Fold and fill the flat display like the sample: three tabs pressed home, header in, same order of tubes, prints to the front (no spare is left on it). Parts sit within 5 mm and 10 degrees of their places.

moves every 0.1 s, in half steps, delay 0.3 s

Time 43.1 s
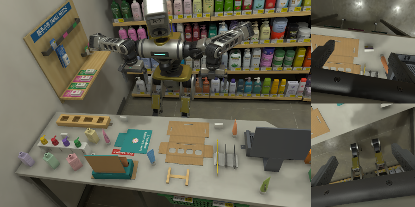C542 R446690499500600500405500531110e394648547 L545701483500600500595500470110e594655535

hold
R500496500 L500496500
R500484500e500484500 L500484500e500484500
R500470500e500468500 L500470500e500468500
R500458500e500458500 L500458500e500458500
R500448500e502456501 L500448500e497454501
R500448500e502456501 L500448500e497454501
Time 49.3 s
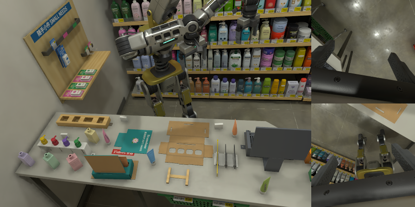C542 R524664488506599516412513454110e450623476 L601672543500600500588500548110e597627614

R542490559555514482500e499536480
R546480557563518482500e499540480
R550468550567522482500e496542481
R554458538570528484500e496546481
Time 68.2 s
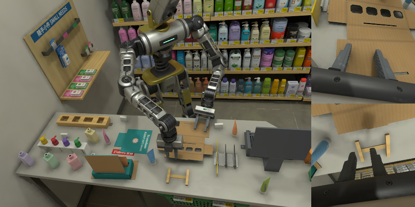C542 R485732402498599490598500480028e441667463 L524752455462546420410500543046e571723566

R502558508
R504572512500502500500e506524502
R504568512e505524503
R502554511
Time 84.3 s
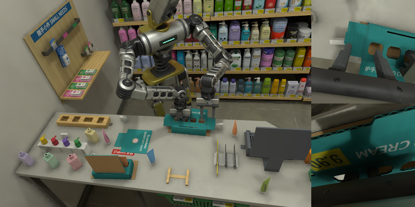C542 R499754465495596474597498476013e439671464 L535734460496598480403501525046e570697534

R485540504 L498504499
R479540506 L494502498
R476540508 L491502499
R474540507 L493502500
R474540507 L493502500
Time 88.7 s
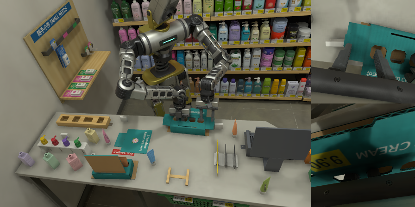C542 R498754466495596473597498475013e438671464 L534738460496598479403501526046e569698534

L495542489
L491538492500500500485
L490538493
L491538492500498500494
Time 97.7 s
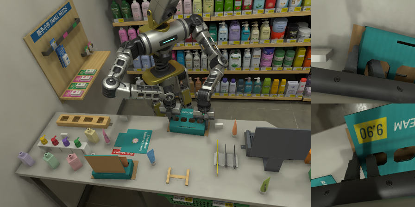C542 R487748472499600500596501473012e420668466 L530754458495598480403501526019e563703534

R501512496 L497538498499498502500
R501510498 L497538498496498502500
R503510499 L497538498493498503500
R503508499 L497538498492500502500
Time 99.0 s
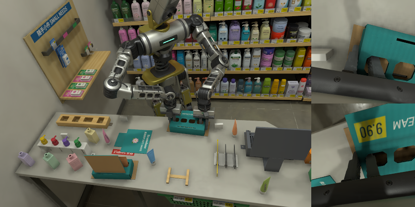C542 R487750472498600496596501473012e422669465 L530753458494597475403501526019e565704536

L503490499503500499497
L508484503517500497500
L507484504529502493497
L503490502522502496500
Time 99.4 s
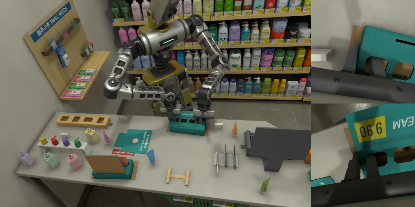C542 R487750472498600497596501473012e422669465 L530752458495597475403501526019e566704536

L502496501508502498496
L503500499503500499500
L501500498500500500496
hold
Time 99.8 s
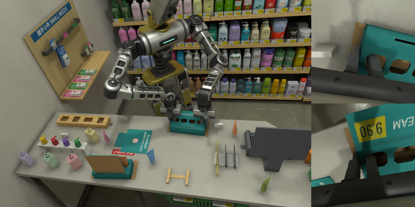C542 R487750472498600497596501473012e422669465 L531750459498599489404501527014e562699531

L501502498
L500504500
L500508500
R500516500 L500512500
R500518500 L500516500
hold
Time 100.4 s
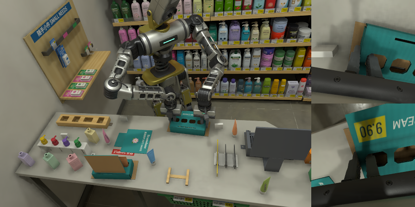C542 R487750472498600497596501473012e422669465 L531750459498599489404501527013e562699531

hold
R499512502 L500512500504498501497
R499506502502500501519 L500510500504498501497
R499504502 L498508499
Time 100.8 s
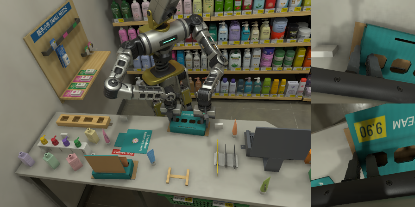C542 R487750472498600496596501473012e422670465 L531750459498599488404501527013e562699531

L500508500502500501497
L500508500502500501497
R500498500
R500482500 L500508500502500501497
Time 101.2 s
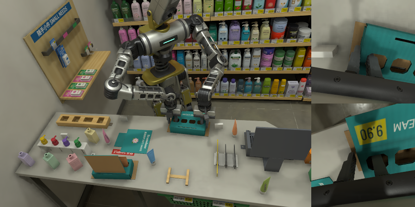C542 R487751472498600497596501473031e422670465 L531750459498599489404501527013e562698531

R501462498500502500500
R506450499498514499500
R509450497499530497540e503474499
R513464494501550498540 Le493508503
R517482492501568498540
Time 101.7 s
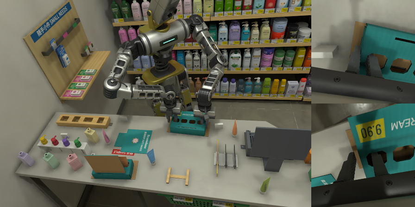C542 R487745472498600497596501471031e421667465 L531750459498599489404501527012e561698530

R521494490501580496539
R524498489501584496500
R524498489502586497500e519500496
R521500490501588498500
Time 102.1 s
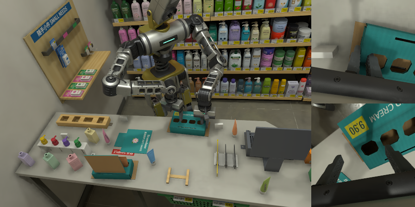C542 R491738471498600497576500434103e423665465 L531750459498599489404501527012e561699531

R522498488501588498500
R521500490502584497500
R517510492501568498500
R512522493501550498500
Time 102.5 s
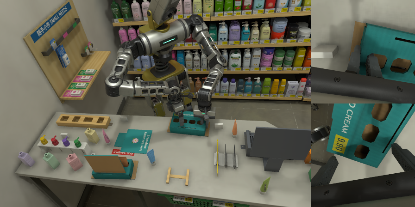C542 R495738469499600499520499402110e427666464 L531750459498599489404501527012e561699531

R508532496501526498500
R504538498500508500500
R501536498
R500536500
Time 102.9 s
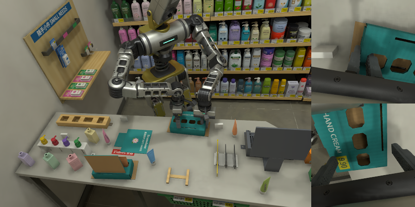C542 R499741467500600500474500403110e429669464 L531750459498599489404501527012e561699531

R500542500e509514501
R498544499e509514501
R497538498e509512501
R496528495
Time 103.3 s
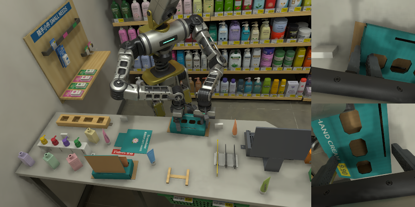C542 R499747467501600501473501404110e430672464 L531750459498599489404501527012e561699531

R496516495
R496510495
hold
hold
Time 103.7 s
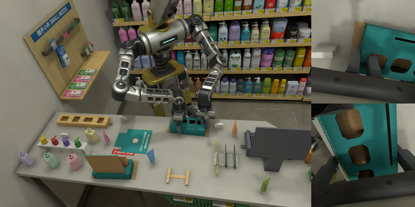C542 R499752468501600501473501404110e431674464 L531750459498599489404501527012e561699531

R498502496499500502490
R499500494499500502490
R499498494500500500490
R498496492498500499490
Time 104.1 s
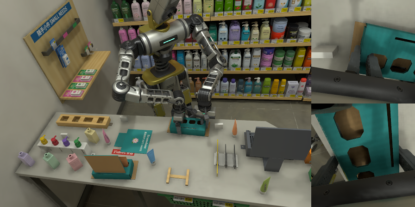C542 R499753467500600500473501404107e431674464 L531750459498599489404501527012e561699531

R497496493497500501490
R498494492497500501490
R501496496499498502494
hold
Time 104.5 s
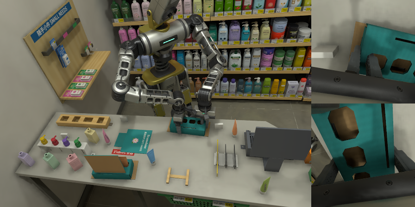C542 R499753466500600501473501404089e430674465 L531750459498599489404501527013e561699531

R501498498498500499500
R500498500498500499490
hold
hold
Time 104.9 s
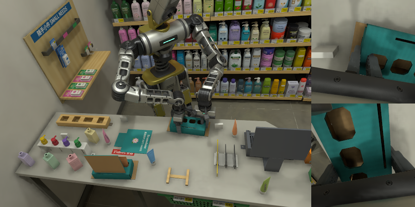C542 R498752465500600501473501404086e431673464 L531750459497599489404500527012e561699531

R501500498
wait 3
R501504498 L499514502
R501508498 L499518502
R500512500 L501520503
R500514500 L501522503
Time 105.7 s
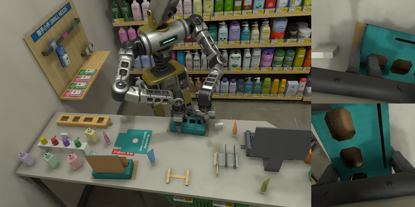C542 R498752465500600501473501404086e430674465 L531750459497599489404500527012e561699531

R500516500 L501522503
R501520498
R501524498
R501528498
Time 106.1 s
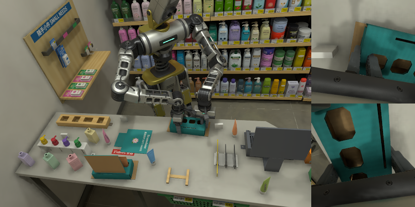C542 R498753465501600499473499404086e430674465 L531750459498599489404501527012e561699531

hold
hold
hold
R501516498 L500514500504500501497
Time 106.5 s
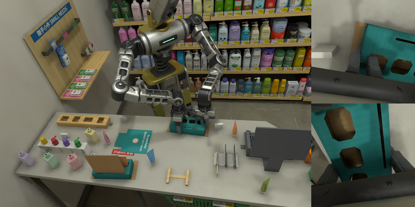C542 R498753465501600498473498404086e430674465 L531750459498599488404501527012e561699531

R501506498506500502522 L500508500
R501504498
R500502500503500502500
hold
hold
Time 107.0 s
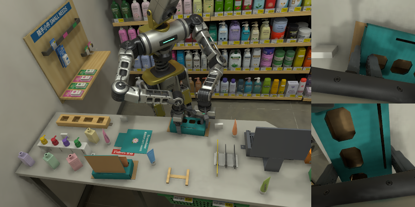C542 R499754465501600499473499404108e431675465 L531750459498599489404501527012e561699531

hold
R500496500
R500472500
R501444498
R501432498
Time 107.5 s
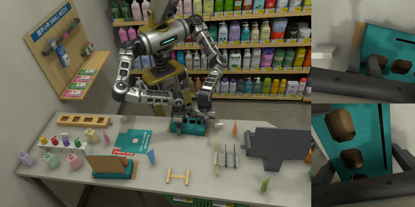C542 R498754465500600500473500404108e431674465 L531750459498599489404501527012e561699531

R498436499
R498460499e494474498
hold
hold
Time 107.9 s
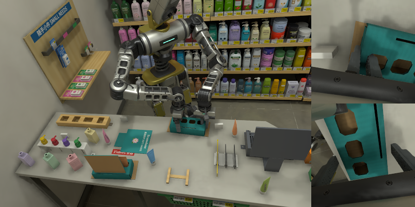C542 R498742466500600500473500404108e428669464 L531750459498599489404501527012e561699531

hold
hold
hold
R502500501
R501498503
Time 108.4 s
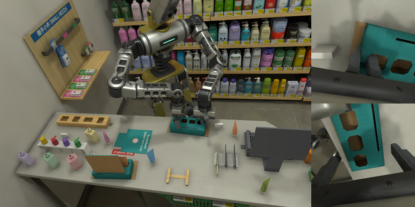C542 R498738466500600500473500404108e428667464 L531750459498599489404501527012e561699531

hold
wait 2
R506504513500500500495 L499508502502498501497
R510506528 L499508502502498501497
R510506536 L501508503502500501497
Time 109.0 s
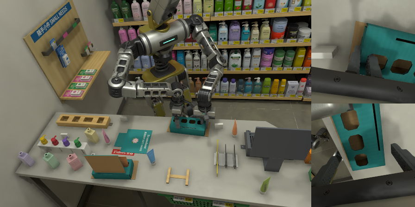C542 R498738466500600500473500404108e428667464 L531750459498599489404501527012e561699531

R509504533500502500495 L501508503502500501497
R507504519 L501508503502500501497
R503504507500500500495 L501508503502500501497
R500506500 L501508503502500501497
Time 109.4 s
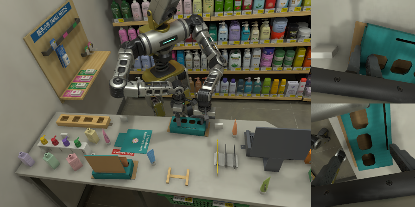C542 R500739472500600500473500404098e431668464 L531750459498599489404501527012e561699531

R500508500500500500495 L501508503502500501497
R501512498 L501508503502500501497
R501514498500500500495 L501508503502500501505
R500514500
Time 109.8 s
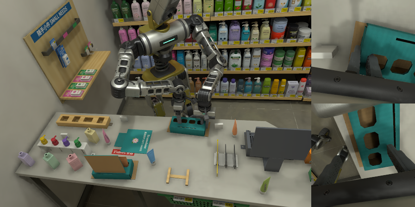C542 R501740473500600500473500404088e431668464 L531750459498599489404501527012e561699531

R500514500500500500495 L501508503502500501510
R500516500
R500516500500500500495
R498522499
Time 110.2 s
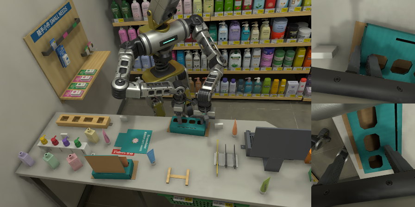C542 R501743473500600500473500404078e432670464 L531750459498599489404501527012e561699531

R499528502504500501495
R499532502
R499534504507500500495
R499534504
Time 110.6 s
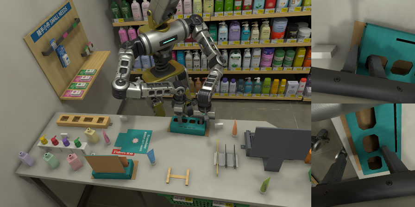C542 R501743473500600497473497404068e432670464 L531751459498599490404500527022e561699531

R499534509511498498495
R499534509511498498500
R499534512511498498495
hold
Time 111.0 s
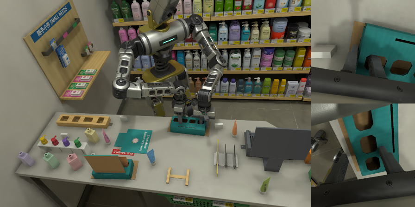C542 R501743472499600495472495404059e433670464 L531751459498599490404500527022e561700531

R499534512513498499495
hold
R498534513513498499495 L499500497
hold
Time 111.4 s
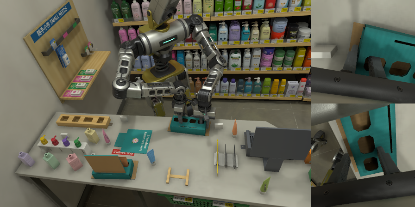C542 R501743472499600494472494404051e433670464 L531751459498599490404500527022e561700531

R498534511511498498495
hold
hold
hold
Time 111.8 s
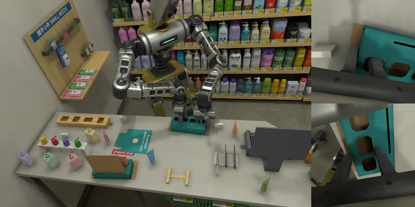C542 R501743472499600495472495404047e433670464 L531751460498599490404501527022e561700531

R497536512510500499505
hold
R497536512510500499505
hold
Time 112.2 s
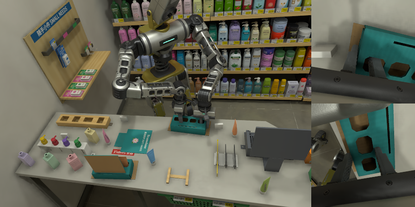C542 R501743472500600496473496404046e433670464 L531751460498599490404501527022e561700531

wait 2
R497536512510500499505
hold
R497534512510498499510
R498528511510498499504
R498520511
R497512505
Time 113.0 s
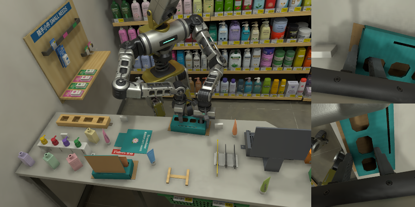C542 R501743472500600496473496404044e433670464 L531751460498599490404501527022e561700531

R499500502
R499488502
R500476500
R500480500
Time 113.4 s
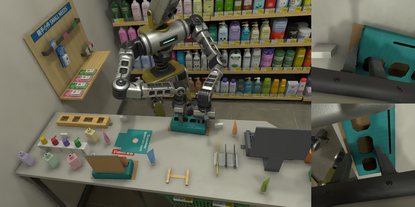C542 R501743472500600499473498404048e432670464 L531751459497599490404500527022e561700531

hold
hold
R503502509500504500460
R507502519500508500460e513494499
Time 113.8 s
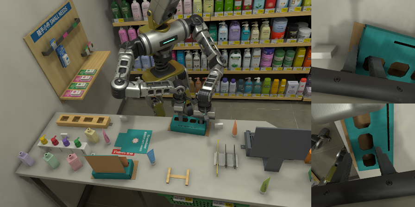C542 R501739472500600500473500404048e431669464 L531751459498599490404500527022e561699531

R506504516500504500460e510498499
R503506507e503500499
R499508502500500500500e504504501
R500508500
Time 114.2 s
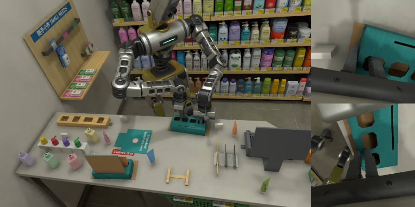C542 R502740475500600500470500405000e433668464 L531751459498599490404500527022e561699531

R500512500
R500514500
R500516500
R500518500
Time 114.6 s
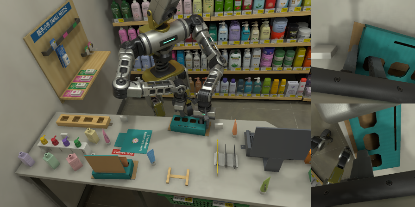C542 R502742475500600500470500405000e433669464 L531751459498599490404500527022e561699531

R500520500
R500526500
R500532500
R500536500
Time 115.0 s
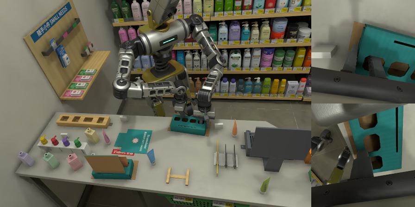C542 R502743475500600500470500405000e433670464 L531751459498599490404500527022e561699531

R500538500
hold
hold
R500520500
R500506500503500499511 L499500497500500500509
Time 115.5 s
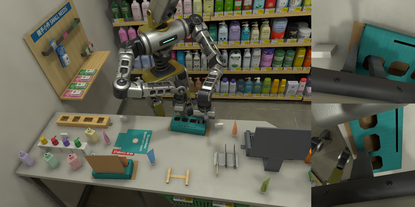C542 R502743475500600499470499405000e434670464 L531751459498599490404501527022e561699531

R500502500
hold
hold
R500500500 L503498499
R496488499500504500500 L503484499
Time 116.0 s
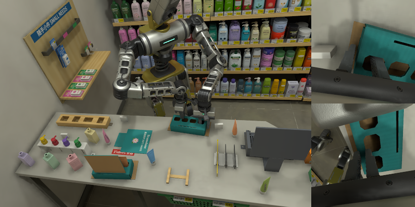C542 R502743475500600500470500405011e433670464 L531751459498599490404501527031e561699531

R489472498500512500500 L500462500
R471464493500528500500 L500438500499498502500
R453470488500546500540 L500420500499498504500
R433484482500566500540e427484512 L504406501496498509500
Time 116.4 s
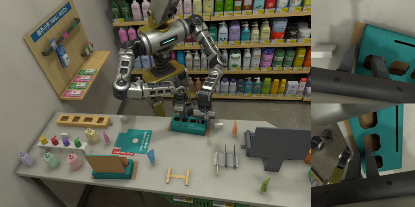C542 R502741475500600500468500405011e432669464 L531748459498599490404501527031e562698530

R418498479500580500540 L507400500494496516507
R411506479500586500540 L511394502492492523500
R409506478500586500540 L512390501491492528500e527480506
R411506479500586500528 L513388502490492529500
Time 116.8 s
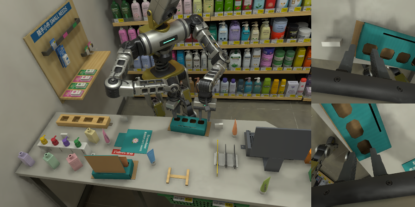C542 R490736472500600500434500425053e417666466 L532730459493599487403496526031e567692529

R411506479500588500500 L513386502492492531500e534460503
R409506478502588501500 L513386502492492531500e534454503
R411506479502586501500 L513384499492492531500e533448505
R412506477500586500500 L512386501493492529500e527452506
